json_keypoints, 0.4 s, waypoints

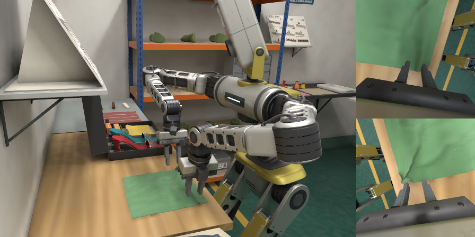R 296 -102 40, 2 20 -98, 99 -10 0, 33. L 319 116 40, -2 -20 -98, -99 11 0, 30. Base. Camera 710 824 531, -40 -87 -30, -91 41 2
{"right": {"points": [293.9, -126.4, 158.0, 270.3, -99.5, 40.5, 322.6, -105.0, 40.5]}, "left": {"points": [321.4, 139.9, 158.0, 294.7, 118.7, 40.3, 344.1, 113.4, 40.5]}, "base": [0.0, 0.0, 0.000]}

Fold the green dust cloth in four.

{"right": {"points": [351.1, -113.3, 184.6, 323.4, -83.1, 67.7, 384.6, -90.8, 67.5]}, "left": {"points": [382.0, 133.3, 184.7, 348.6, 111.4, 67.5, 409.0, 103.7, 67.5]}, "base": [0.1, 0.0, 0.000]}
